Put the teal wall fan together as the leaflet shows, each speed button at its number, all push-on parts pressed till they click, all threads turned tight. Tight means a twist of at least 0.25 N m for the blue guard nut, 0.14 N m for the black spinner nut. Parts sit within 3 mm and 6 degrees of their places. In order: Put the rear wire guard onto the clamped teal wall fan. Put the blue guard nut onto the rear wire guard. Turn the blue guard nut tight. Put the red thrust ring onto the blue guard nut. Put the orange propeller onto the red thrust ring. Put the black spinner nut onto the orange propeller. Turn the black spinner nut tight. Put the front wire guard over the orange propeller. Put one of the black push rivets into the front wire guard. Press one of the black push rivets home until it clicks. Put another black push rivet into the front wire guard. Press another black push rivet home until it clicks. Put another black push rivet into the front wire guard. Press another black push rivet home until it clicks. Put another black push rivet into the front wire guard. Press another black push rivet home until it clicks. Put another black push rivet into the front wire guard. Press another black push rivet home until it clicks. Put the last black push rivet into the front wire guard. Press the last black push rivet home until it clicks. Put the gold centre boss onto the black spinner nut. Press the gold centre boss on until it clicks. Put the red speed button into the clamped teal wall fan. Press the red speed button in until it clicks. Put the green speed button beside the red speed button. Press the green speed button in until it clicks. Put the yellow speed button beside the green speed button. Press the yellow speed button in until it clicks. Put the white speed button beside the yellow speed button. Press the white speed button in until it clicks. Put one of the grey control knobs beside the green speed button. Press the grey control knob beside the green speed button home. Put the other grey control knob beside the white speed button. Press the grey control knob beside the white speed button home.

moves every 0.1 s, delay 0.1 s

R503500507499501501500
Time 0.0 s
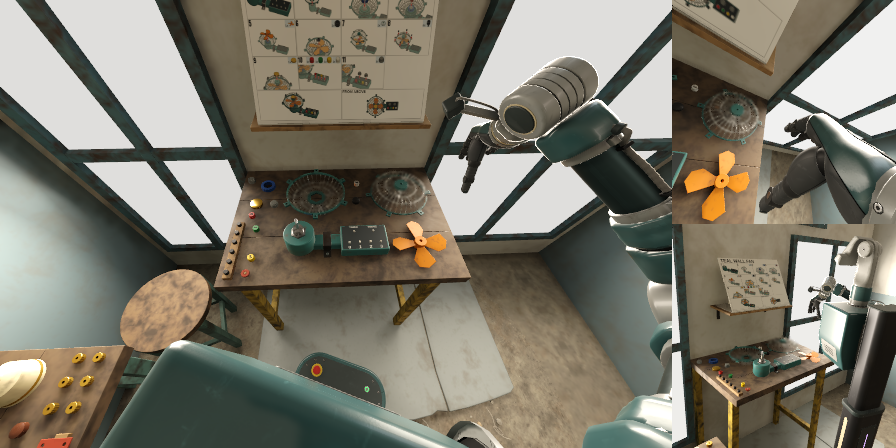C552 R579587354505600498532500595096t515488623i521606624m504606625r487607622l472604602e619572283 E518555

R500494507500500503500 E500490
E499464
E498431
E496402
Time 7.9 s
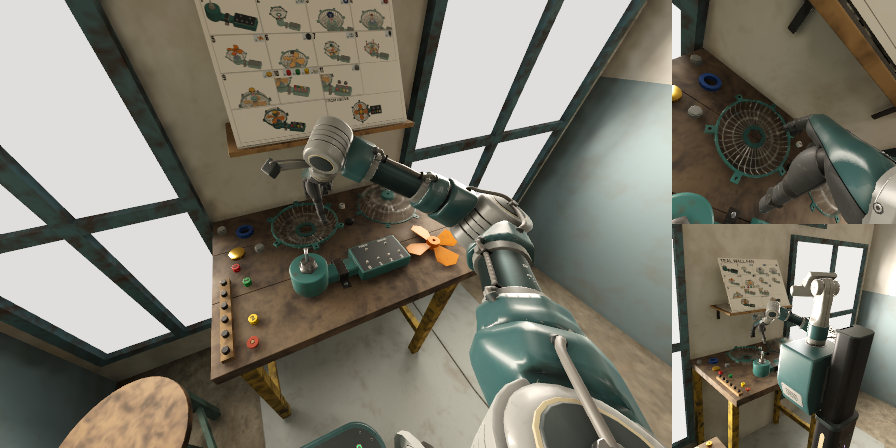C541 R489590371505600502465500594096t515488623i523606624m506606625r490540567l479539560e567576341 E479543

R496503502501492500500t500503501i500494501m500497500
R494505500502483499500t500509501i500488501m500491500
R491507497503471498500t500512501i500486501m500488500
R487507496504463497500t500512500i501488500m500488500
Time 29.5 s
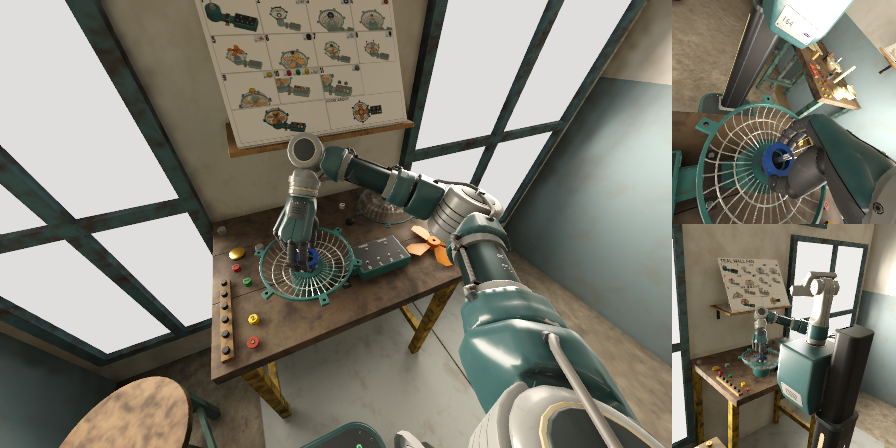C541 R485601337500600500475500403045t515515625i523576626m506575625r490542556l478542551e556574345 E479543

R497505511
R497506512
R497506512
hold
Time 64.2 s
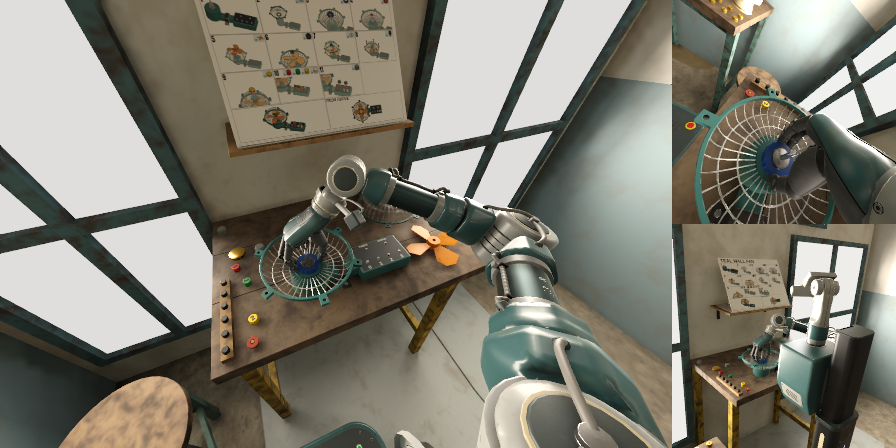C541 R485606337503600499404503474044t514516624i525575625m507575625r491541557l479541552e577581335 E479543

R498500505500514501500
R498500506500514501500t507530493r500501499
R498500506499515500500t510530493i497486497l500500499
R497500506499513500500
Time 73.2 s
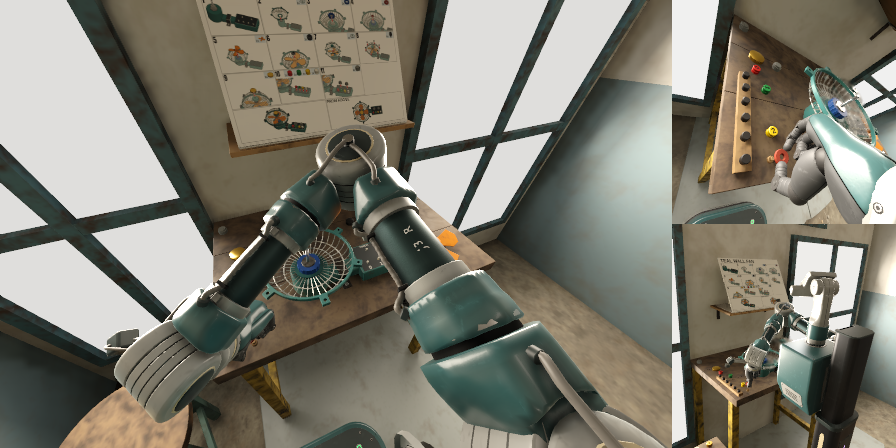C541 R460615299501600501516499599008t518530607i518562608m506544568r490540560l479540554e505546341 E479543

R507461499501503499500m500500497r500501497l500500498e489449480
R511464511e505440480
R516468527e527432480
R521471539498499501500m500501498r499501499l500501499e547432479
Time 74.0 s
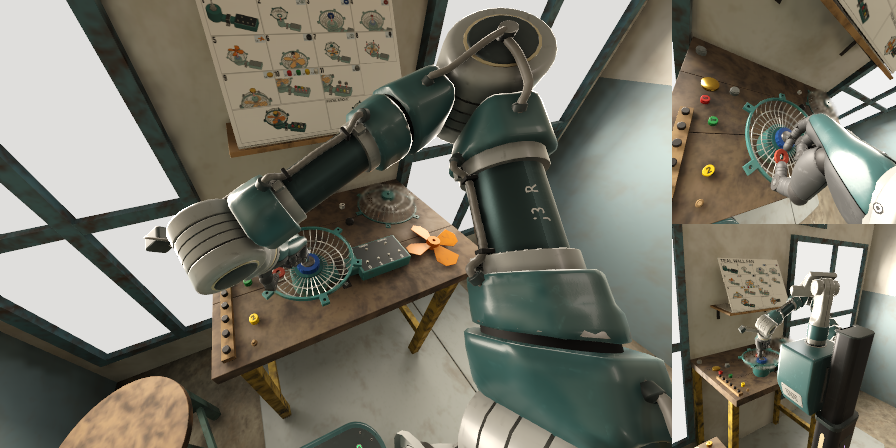C541 R479590324501600500516500599009t518530607i518562608m506545563r490542556l478541551e543521338 E479543

R517490541
R511498531499499501500
R505506518
R500513509499500501500
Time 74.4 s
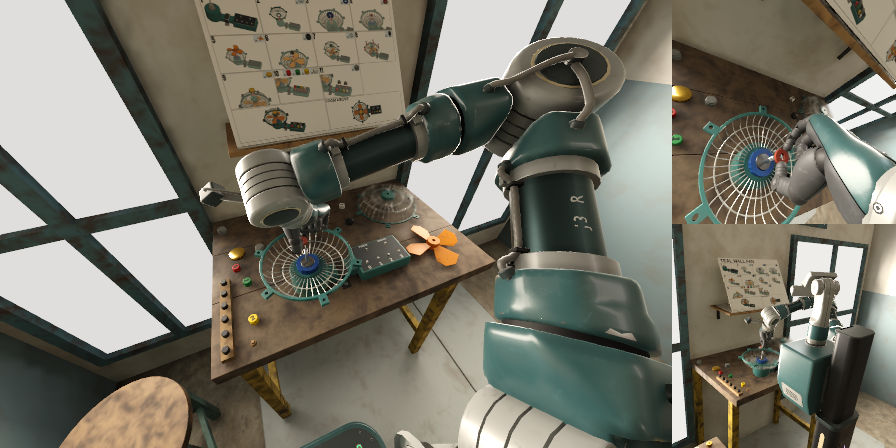C541 R486589337501600499515501599009t518530607i518562608m506545562r490543556l478541551e557526337 E479543

R497512503
R495506501
hold
R495500500
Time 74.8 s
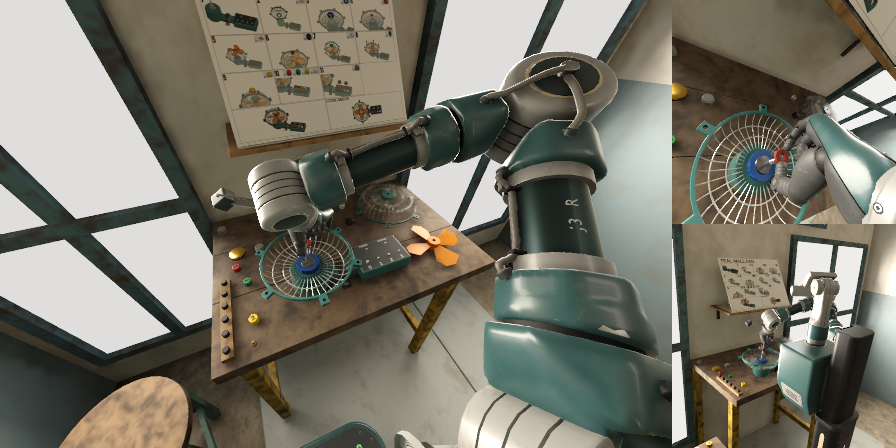C541 R486592338501600499515501599009t518530607i518562608m506545562r490543556l478541551e557528338 E479543

hold
R495501500
R494501499
R494502498
R494503498
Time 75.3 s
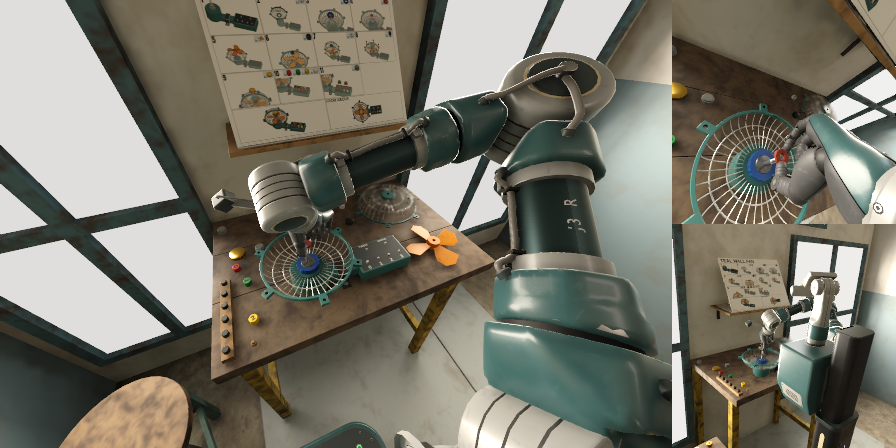C541 R486593338500600499515501599009t518530607i518562608m506545562r490543556l478541551e557528338 E479543

R494502499
hold
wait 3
R494500499
R494501498
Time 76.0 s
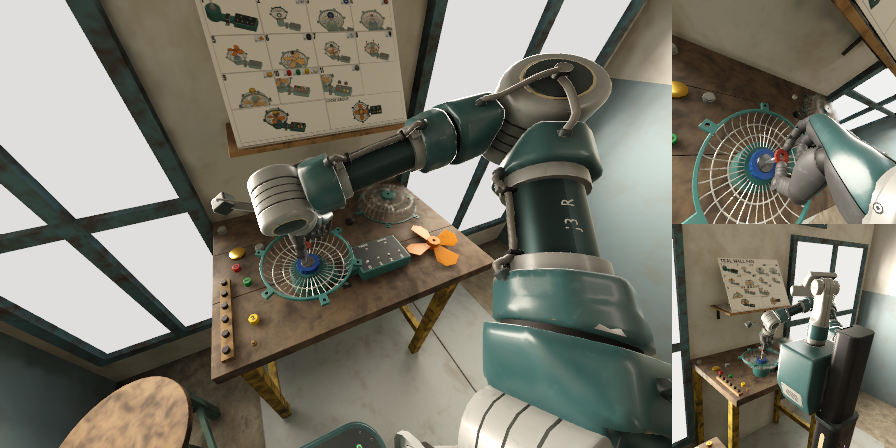C541 R486593338501600499515501599009t518530607i518562608m506545562r490543556l478541551e556528339 E479543

R494502498
R494501499
R494500499
hold
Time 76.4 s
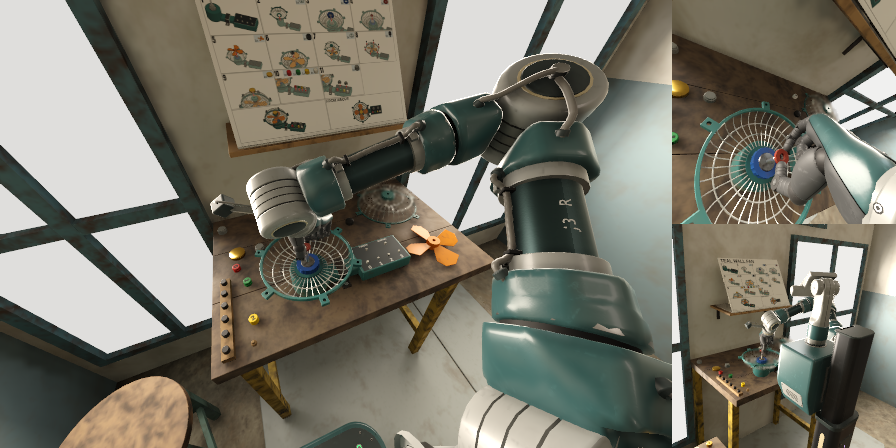C541 R486594337501600499515501599009t518530607i518562608m506545562r490543556l478541551e556528339 E479543

hold
R495500501
R495500502
hold
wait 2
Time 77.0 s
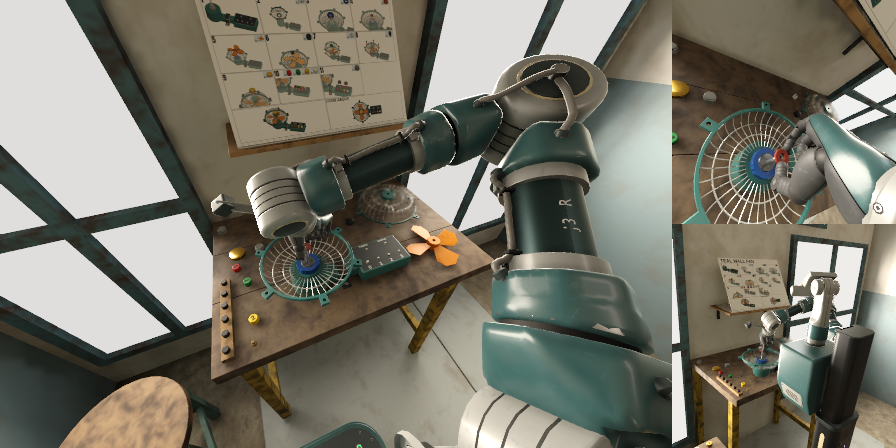C541 R486594337501600499515501599009t518530607i518562608m506545562r490543556l478541551e556528339 E479543

R494499500
hold
R494500500
R495502500
R496503501
R496503501
R495504500
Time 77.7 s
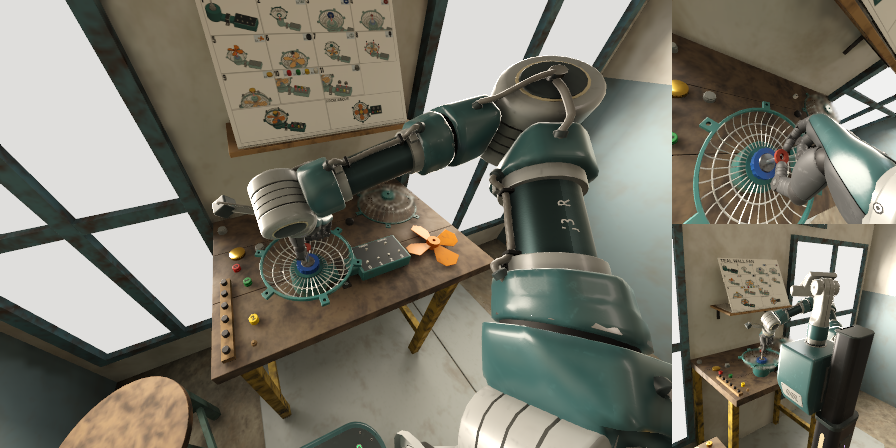C541 R486595338501600499515501599009t518530607i518562608m506545562r490543556l478541551e556529339 E479543

R494504500
hold
hold
hold
R495503499e506480489
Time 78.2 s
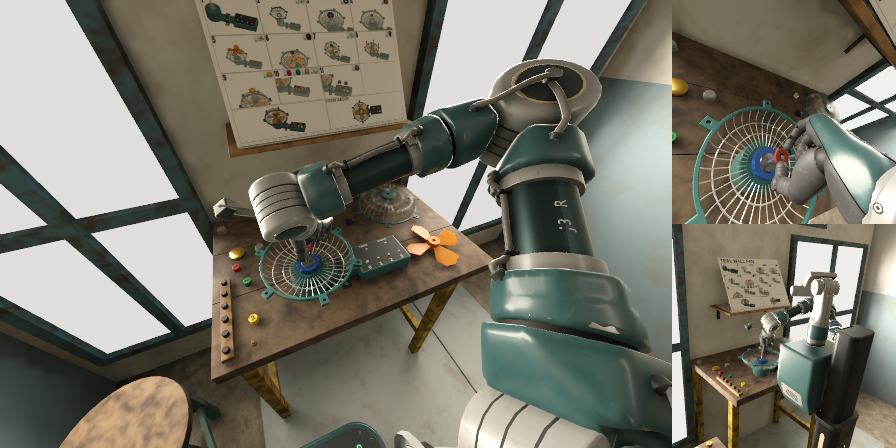C541 R486596338501600499515501599009t518530607i518562608m506545562r490543556l478541551e556529339 E479543

R495506499
R495509499
R495512500
R495514500
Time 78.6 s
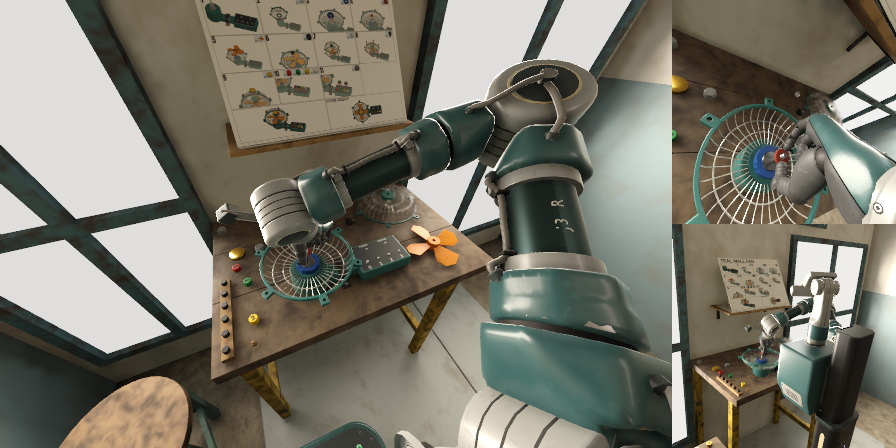C541 R486600337501600499515501599009t518530607i518562608m506545562r490543556l478541551e555530340 E479543

R494515500
R494512500
R495509500
R495505500
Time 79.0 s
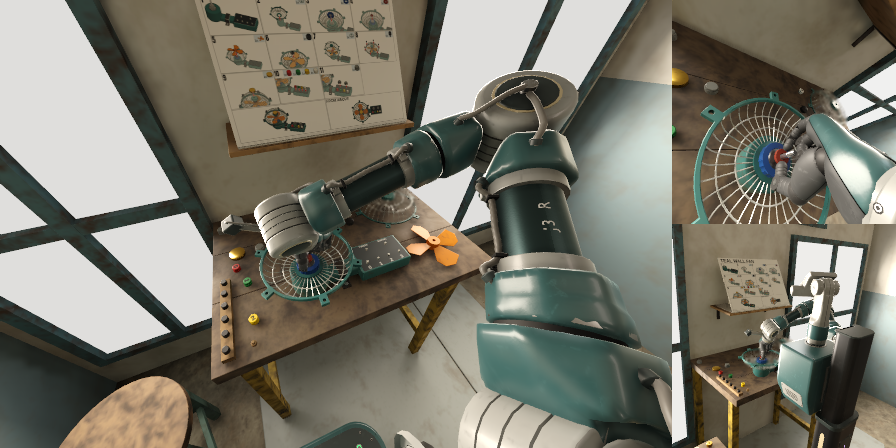C541 R486604337500600499515501599009t517530607i518563608m506545562r490543556l478541551e554532341 E479543

hold
hold
hold
Rt500502498i501497499
R494498500t499500500i500499500
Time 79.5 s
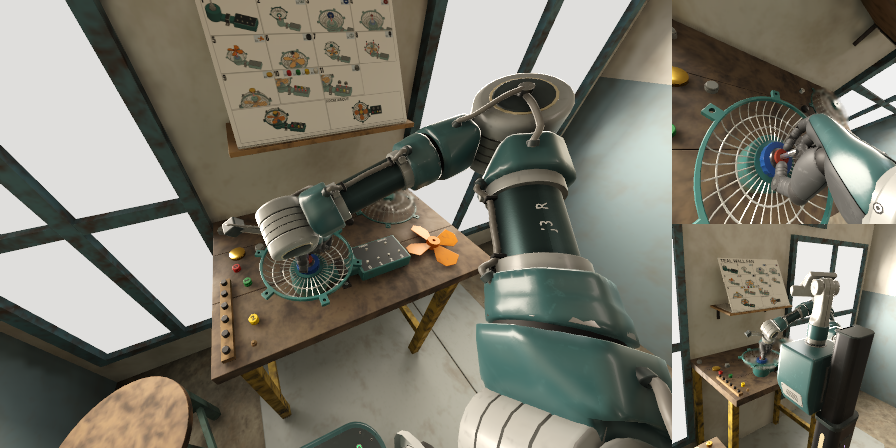C541 R486605338500600499515501599009t517530607i518563608m506545562r490543556l478541551e554533341 E479543

R494492500t500499500i500501500
R495485500t500498500i500502500
R495481499t500497500i499503500
R495480499t500493500i499507500m500499505r500499502l501498502e511471484
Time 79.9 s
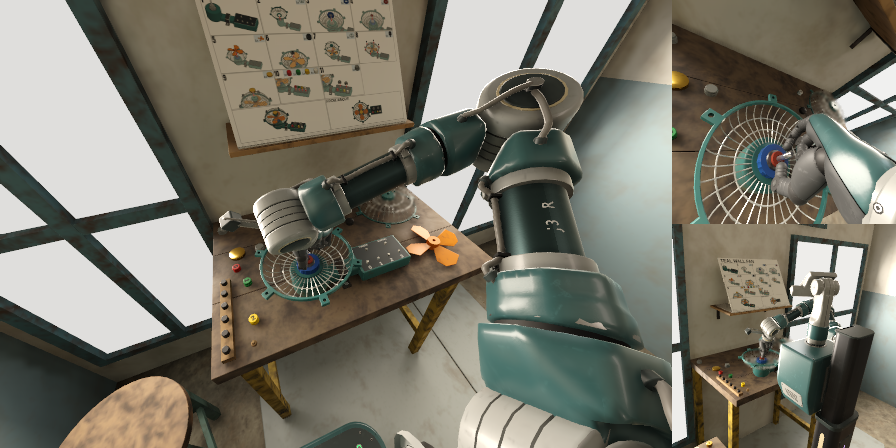C541 R486601337500600499515501599011t517529607i518564608m506545562r490543556l478541551e554532341 E479543

R495482500t499495500m500499506r500498506l501498505e510472484
R495486500t500497500m500500506r500499504l500499504e510474485
R494493500m500500506r500497504l500500503
R494497500m500499505r500498504
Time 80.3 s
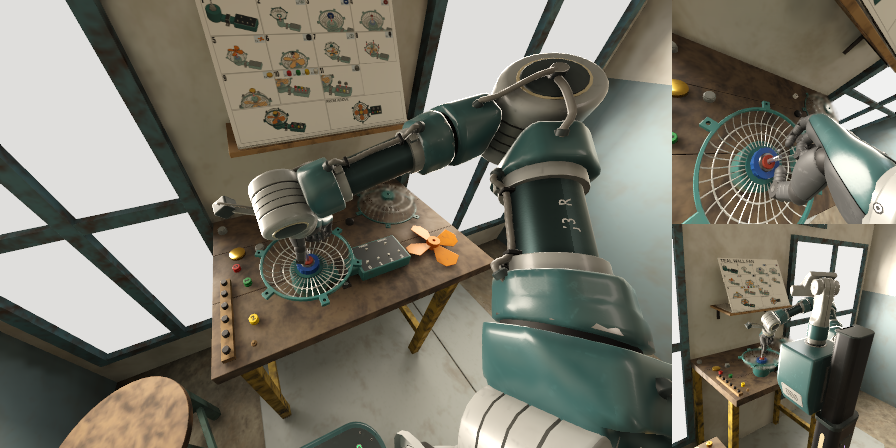C541 R486594337501600499515501599020t517523607i517570608m506544570r490541561l478539555e556528339 E479543

Rm500499504l500500502
hold
Rr500500501
Rt500498504i499504505l501500501
Rt501489513i498514514
Rt500477516i498527515r500501501
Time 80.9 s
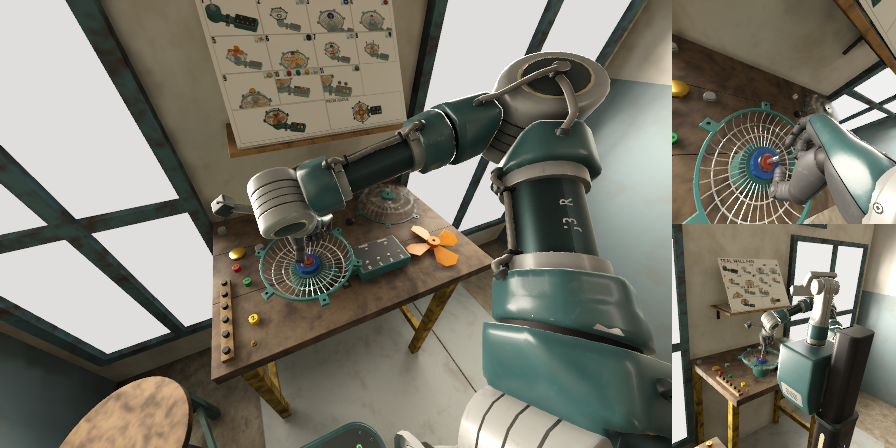C541 R486594337501600499515501599020t517522608i516572610m506543574r490539565l478539557e556528339 E479543

Rt499472511i500528508l500500501
Rt500477503r500501501l500500502
Rt498488500i501507499
Rt498495499
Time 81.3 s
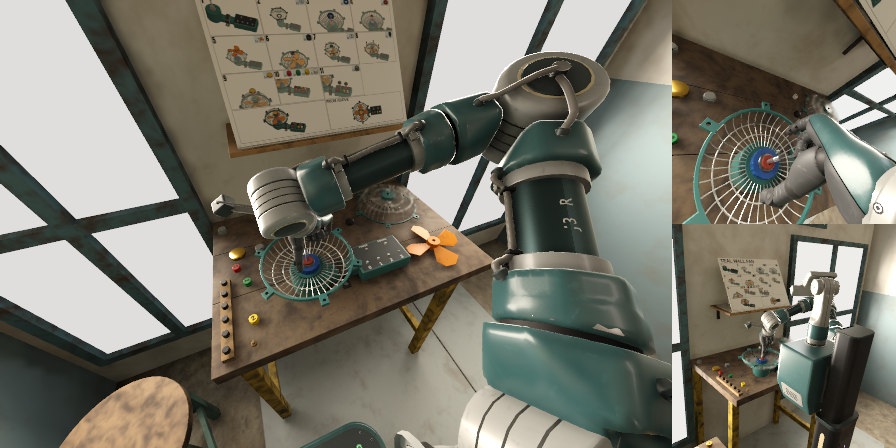C541 R486594337501600499515501599066t517493624i515604624m506543574r490540566l479539559e556528339 E479543

hold
hold
hold
R504498506499497500500t500506502i500497501
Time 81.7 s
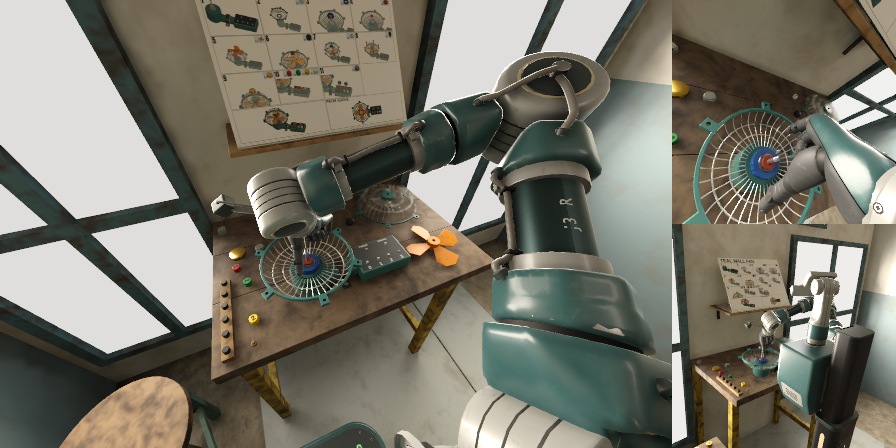C541 R486594337501600499515501599072t515488623i515606624m506543574r490540566l479539560e556528339 E479543

R515496512498492500500t500512502i500492502
R529495519497487500500t500514501i500487501
R539495523497484501500i499486501
R545498525498482501500i500489500e590523450
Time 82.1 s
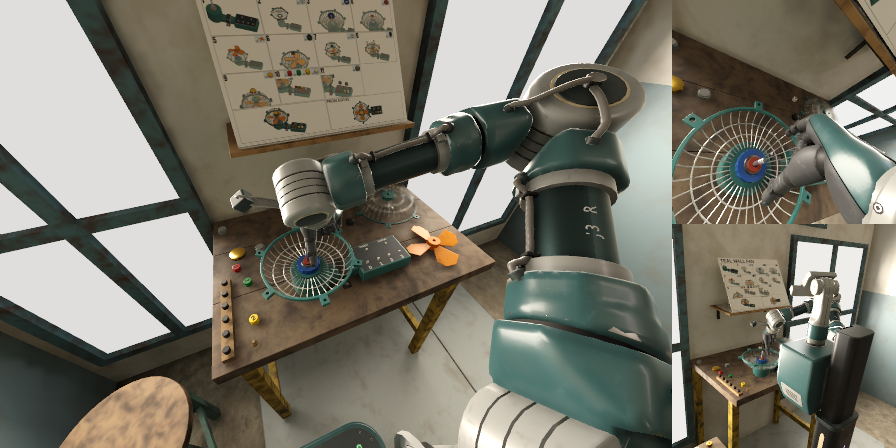C541 R494593342502600498505502600057t515498625i515597626m506543574r490540566l479539560e568531336 E479543

R548501525499480501500i500488500e589535440
R550505523499479501500t500502498i500489500e583545431
R552508523499480501500t500508500i500496500
R552510521499480501500t500511500i500497500
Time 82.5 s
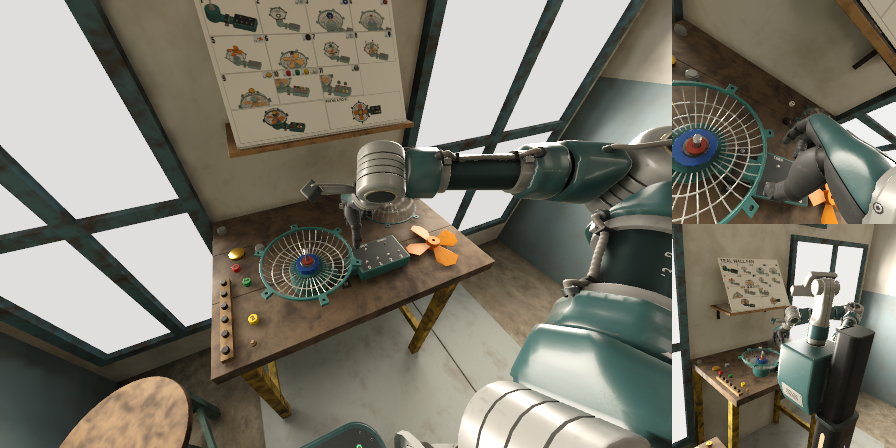C541 R517594353502600496475504597041t515505624i515580626m506543574r490540566l479539560e600547317 E479543

R553511520500479501500t500503500i500495499l500500499
R554513519501479501500i500498500l500499500
R555514519501479501500t500503500
R555514519500479501500t500504500i500498500e526553429
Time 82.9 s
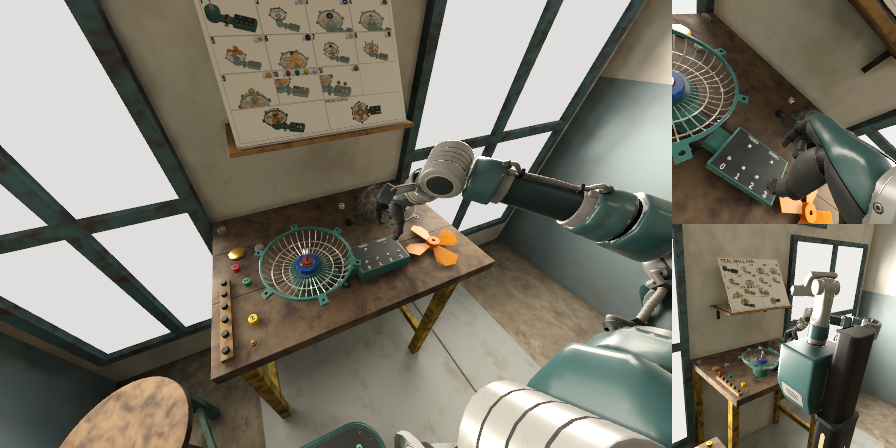C541 R536599359501600497452503588034t515511625i515576625m506543574r490540566l478539559e611558303 E479543

R555515519500479502500t500501500i500501500e519548437
R552517519501480502500t500502500i500501500e514543445
R548519518501481501500e511536452
R536521515501484501500
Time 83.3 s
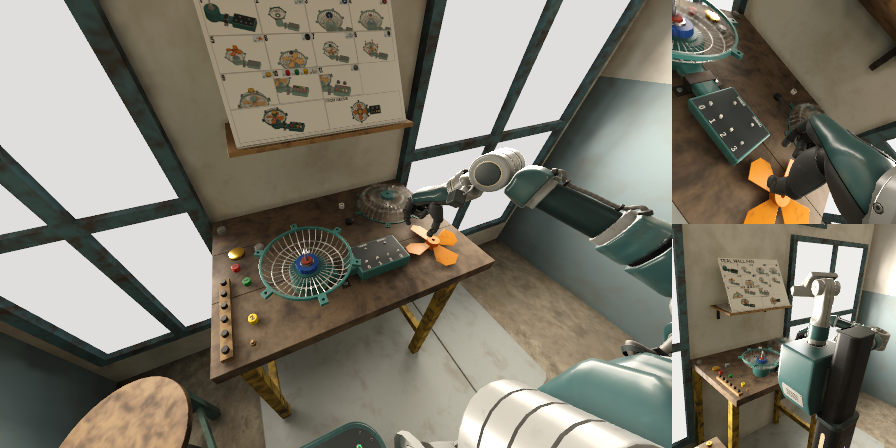C541 R560605366501600498430502571031t515514625i515577625m506543574r490540566l478539560e615566293 E479543

R523524511500489501500
R509525507500494501500
R500523505499497501500
R496515504
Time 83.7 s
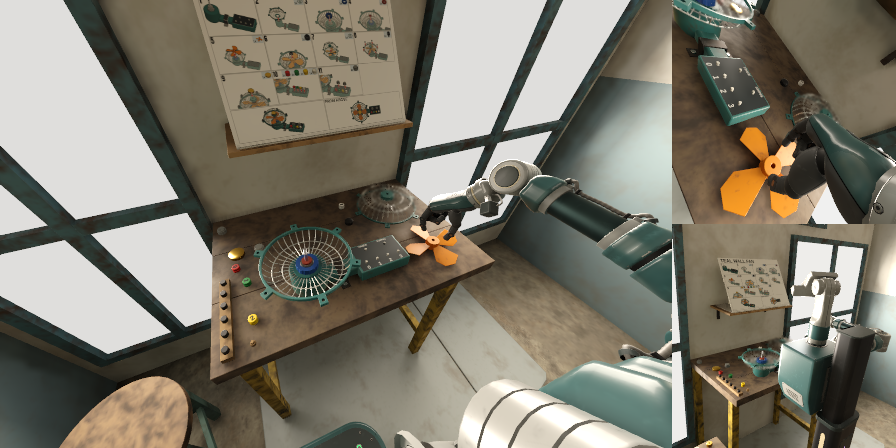C541 R572614369500600499420501560030t515516625i515577625m506543574r490540566l478539560e615568292 E479543

R495507505
hold
hold
R497504504
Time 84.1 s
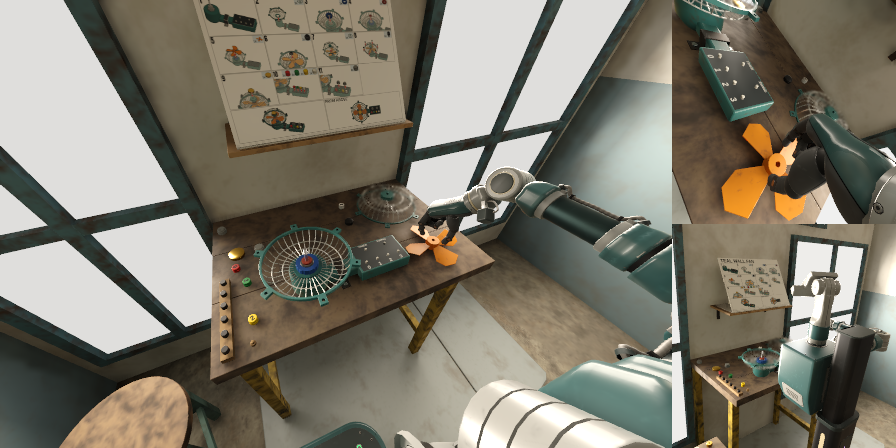C541 R572617369501600499419501559030t515516625i515577625m506543574r490540566l478539560e615567292 E479543

R498507505
R500512506
R500514506500499502500t500503500i500497500
R498512506t500505500i500495500
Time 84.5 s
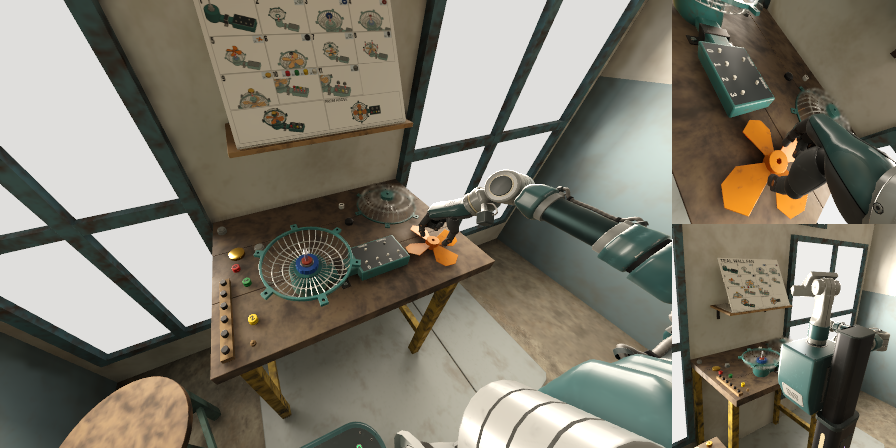C541 R573620370501600499419501559030t515516625i515577625m506543574r490540566l478539560e615567293 E479543

R496509505t500505500i500495500
Rt500505500i500495500
Rt500505500i500495500
Rt500505500i500495500
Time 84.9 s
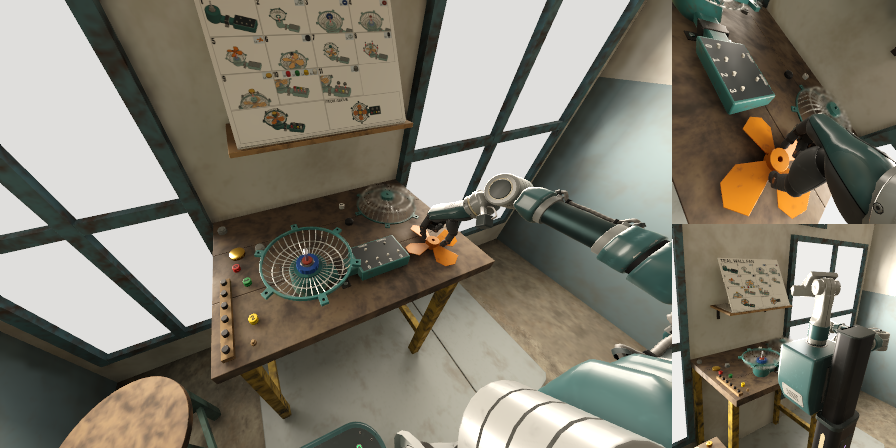C541 R573621371500600500420500559021t516521625i515571626m506543574r490540566l478539560e615567293 E479543

Rt499504500i500494500
Rt499504500i500499500
Rt499505500
Rt499506500
Rt499504499i500494499
Rt500510497i501487497m500500498r500500498l501501498
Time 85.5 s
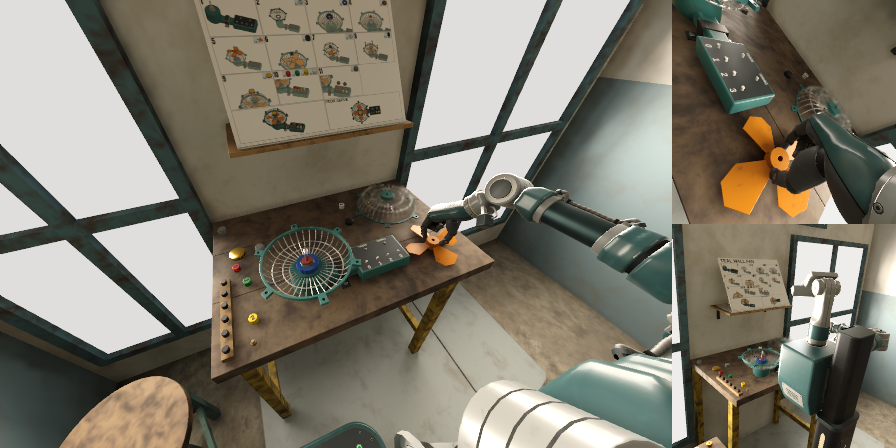C541 R574621371500600499420500560018t516524625i515570626m506543574r490540566l478539560e615567293 E479543

Rt501516496i503481495m500500497r500500497
R495506504t501517496i503481495m500500497r500500497l501501497
Rm500500497r500500497
Rm500500497r500500497l500500498
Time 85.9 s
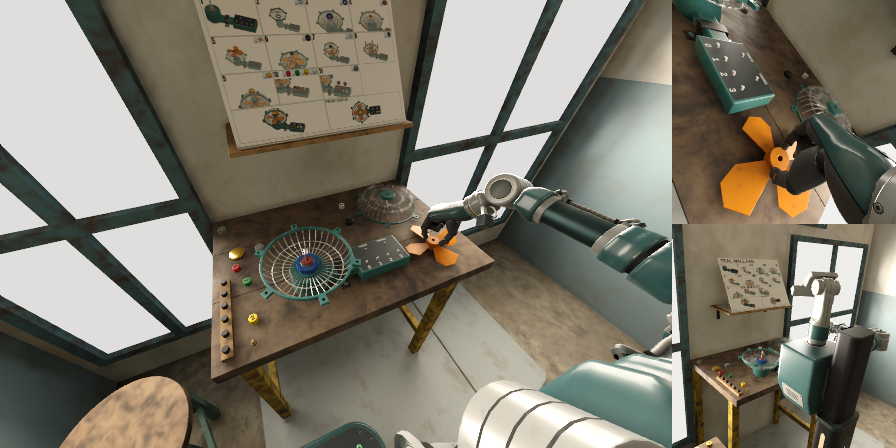C541 R574621371500600499420500560016t516525624i516568625m506544571r490540563l479540557e615567293 E479543

Rm500500497r500500497l500500498
hold
R495504504m500500497r500500497l500501498
R496497503
R496487503m500500497r500501497l500501498
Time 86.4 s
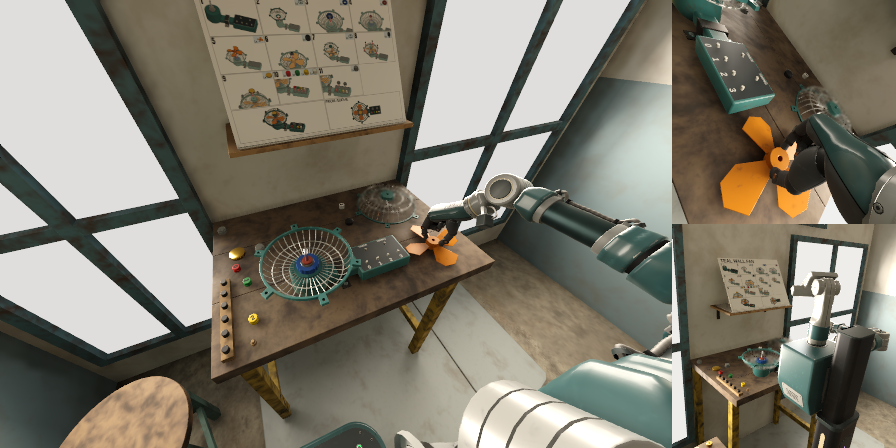C541 R574621371500600499420500560016t516525624i516568625m506544567r490540559l479540554e615567293 E479543

R494471503e508528462
R492462502e508527463
R484461499500500501500m500501498r499501499l500501498e507527466
R474465495
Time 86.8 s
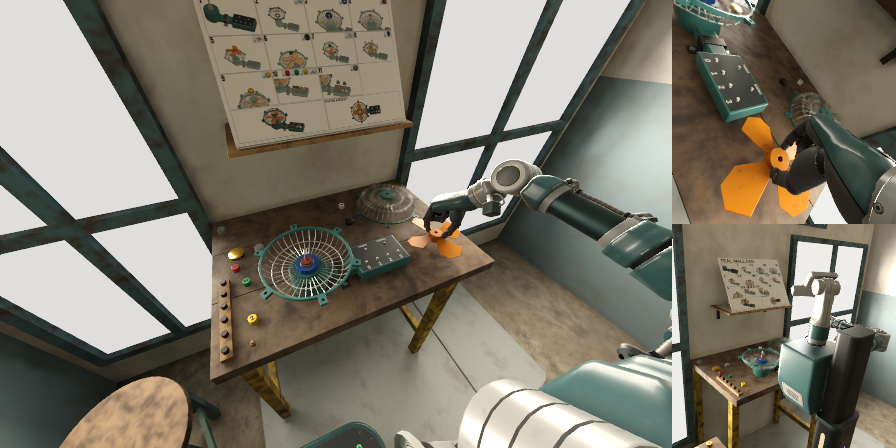C541 R572609370500600500419500559016t515525624i516568625m507544564r490541557l478541552e615567292 E479543

R459469490
R446473485499500501500t501518495r500502499
R438477482
R435479481499500500500
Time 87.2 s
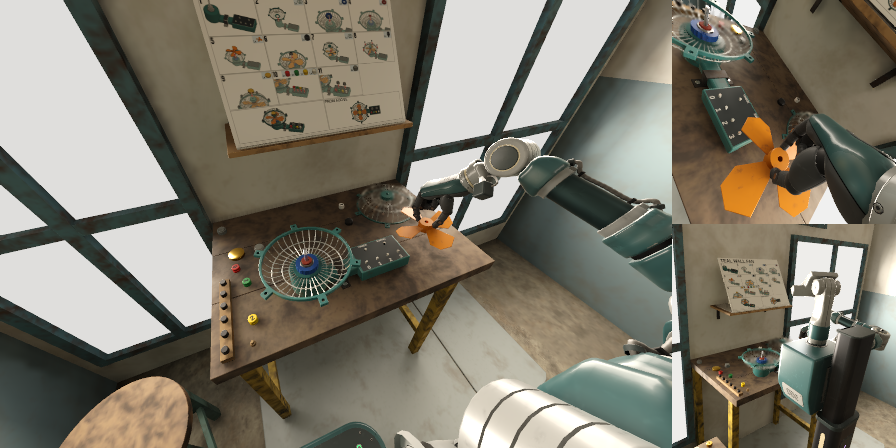C541 R558598365500600500420500560017t515525624i516568625m507545562r490542556l478542551e615565294 E479543

R435480480
R435480479499501501500
R436481479
R436481479
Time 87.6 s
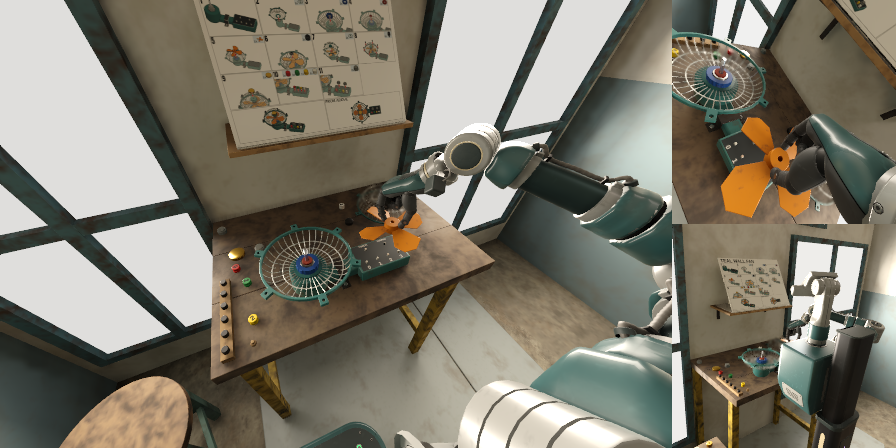C541 R530589355501600500421501561016t515525624i516568626m507545562r490543555l478542550e609556306 E479543

R436482479e494480505
R436483479499501500500t503517496
R436483479
R438487479
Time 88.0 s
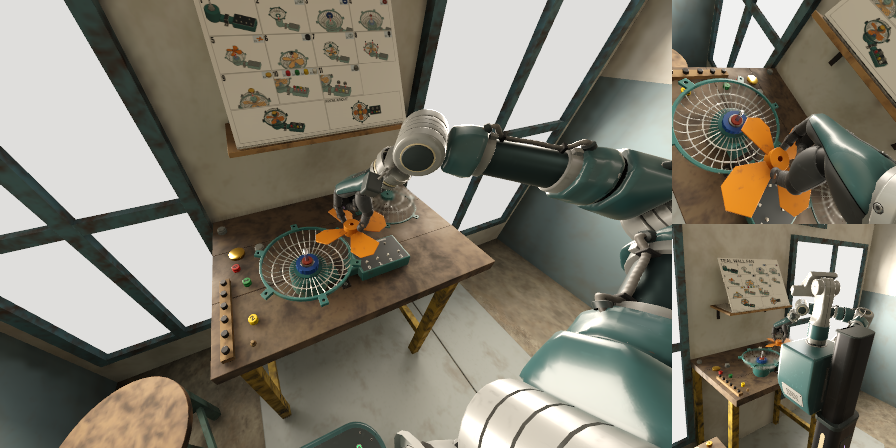C541 R504583345501600500421501561017t516525624i516568626m507545562r490543555l478542550e595541321 E479543

R449493484e484473504
R461501488e492477497
R476508493
R487512497
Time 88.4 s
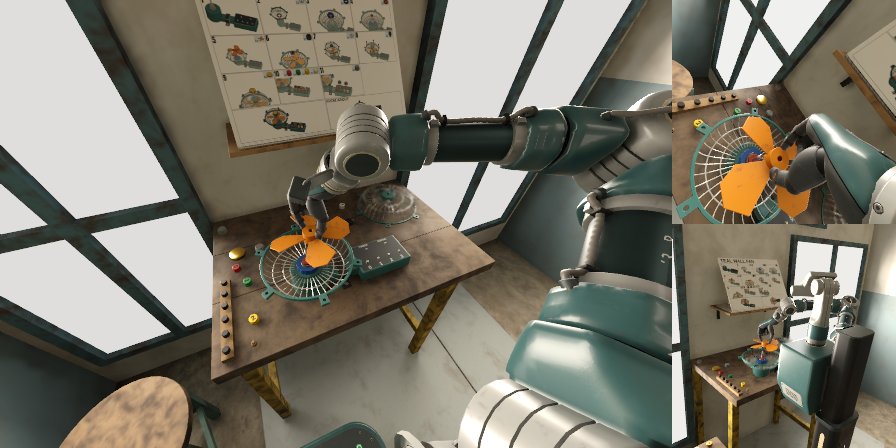C541 R488581339501600500421501562017t516525624i516568626m507545562r490543555l478542550e584533327 E479543

R494509500
hold
hold
hold
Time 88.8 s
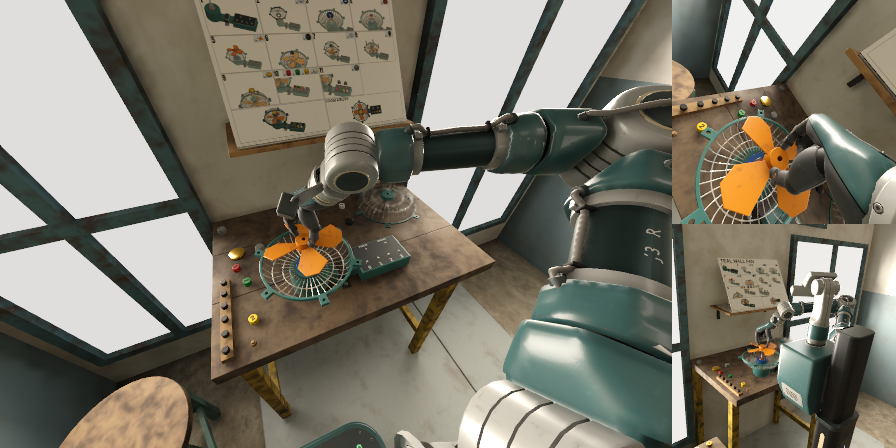C541 R485585338500600500421500562017t516525624i516568626m507545562r490543555l478542550e582534329 E479543

hold
hold
R497497502
hold
R497497502
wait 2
R496500502498500500500
R496502502497500500500
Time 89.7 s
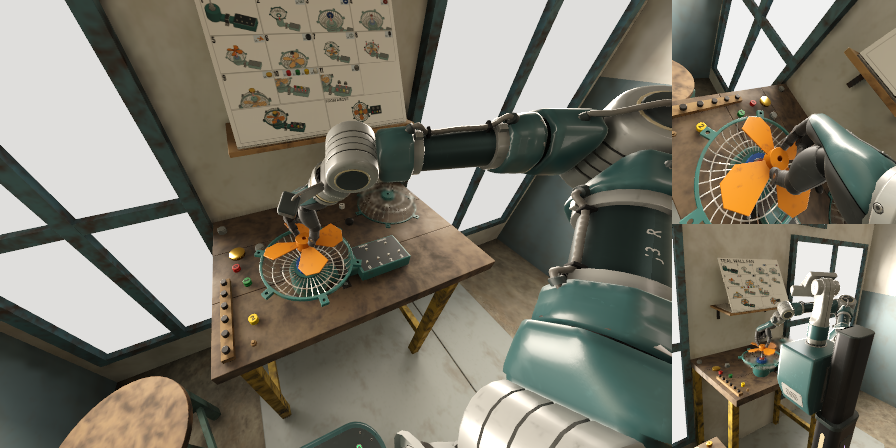C541 R485585338500600500421500561017t516525624i516568626m507545562r490543555l478542550e582534329 E479543

R496503502497500500500
R497502501
R497501501
R497501502
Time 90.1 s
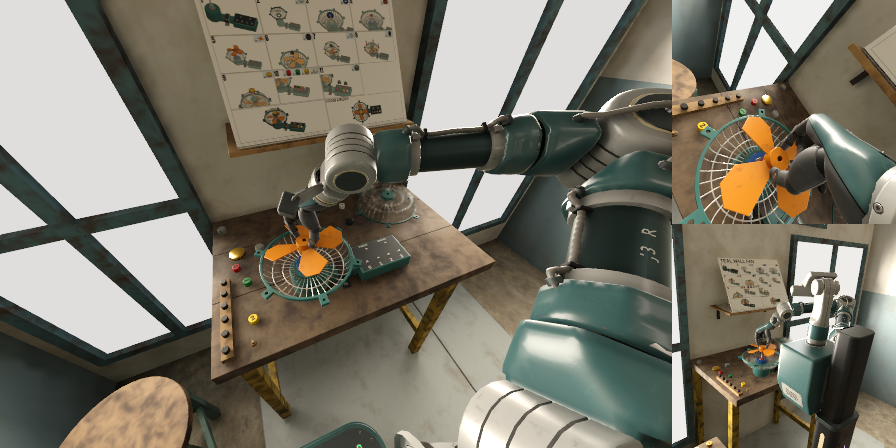C541 R485587338501600498421502562017t516525624i516568626m507545562r490543555l478542550e582534329 E479543

R496502502
R496502502
hold
R497499501
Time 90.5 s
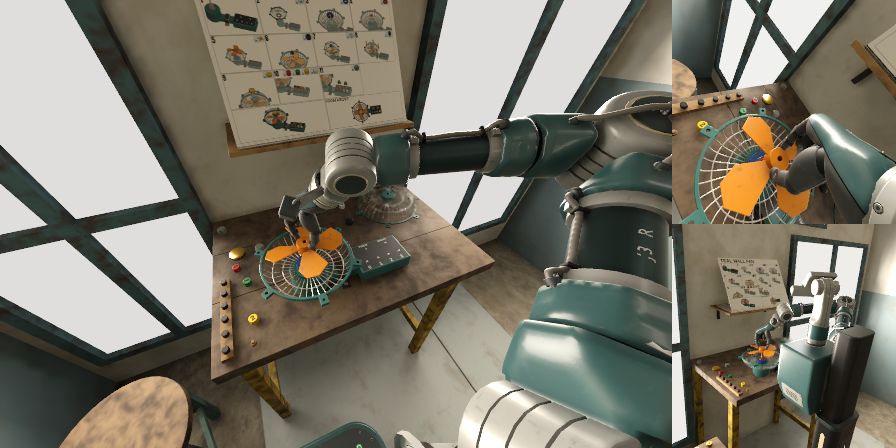C541 R485588338501600498421502562017t516525624i516568626m507545562r490543555l478542550e582535330 E479543

hold
hold
R497502501
R497506501
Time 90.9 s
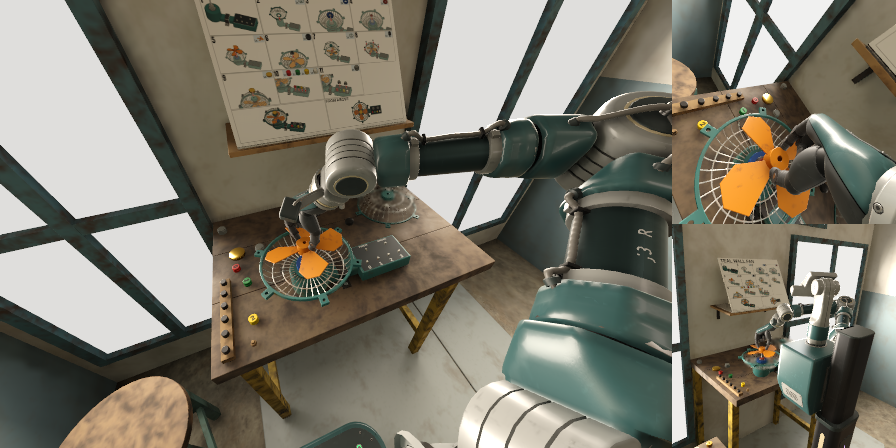C541 R485589338501600498421502562017t516525624i516568626m507545562r490543555l478542550e582535330 E479543

R496511501
R496513501
R496513501
R497510501
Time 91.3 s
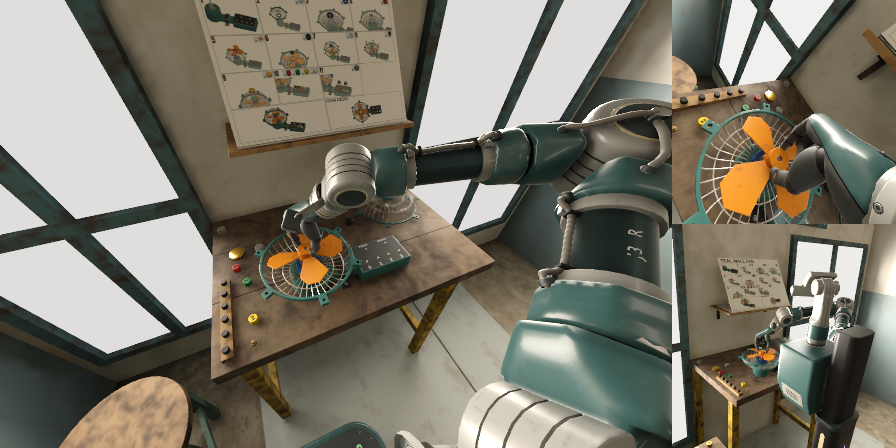C541 R485594338501600498421502562017t516525624i516568626m507545562r490543555l478542550e582537331 E479543

R497505501
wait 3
R497499502
Rt500509498i501491498
R497498502t499500500i500499500
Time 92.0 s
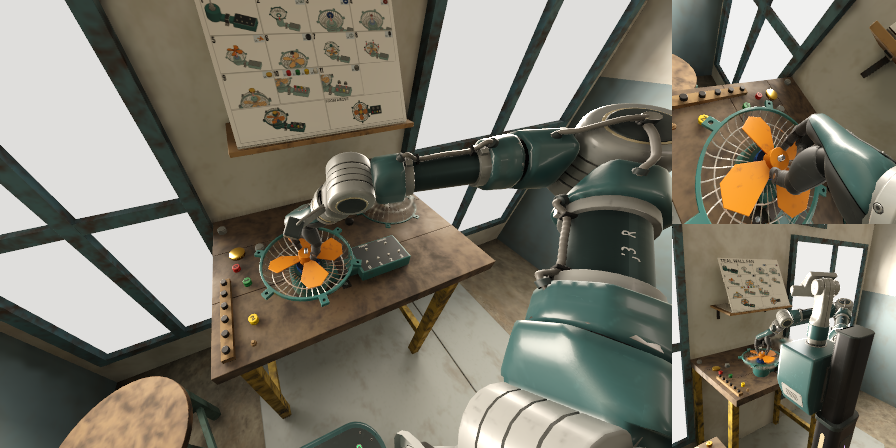C541 R485596338501600498421502562017t516525624i516568626m507545562r490543555l478542550e581538331 E479543

Rt500499500i500501500
R496497501t500499500i500502500
R496493501t500498500i500502500
R497486501t500498500i500502500
